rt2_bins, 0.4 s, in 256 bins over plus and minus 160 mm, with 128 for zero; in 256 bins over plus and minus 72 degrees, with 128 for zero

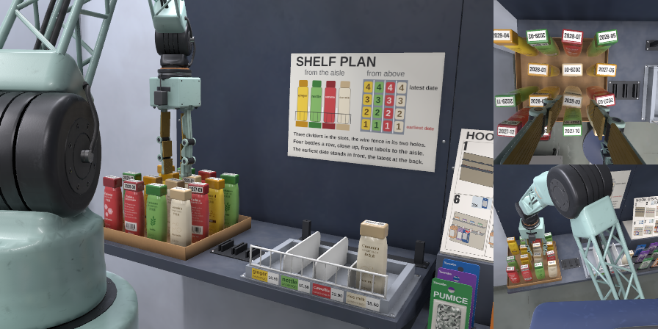R 717 339 202, -1 -2 -100, -14 -99 2, 62. Base. Camera -309 -500 453, 84 51 -18, 52 -86 2

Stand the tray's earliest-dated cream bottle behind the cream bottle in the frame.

0 128 134 128 128 128 128 166 128 128 128
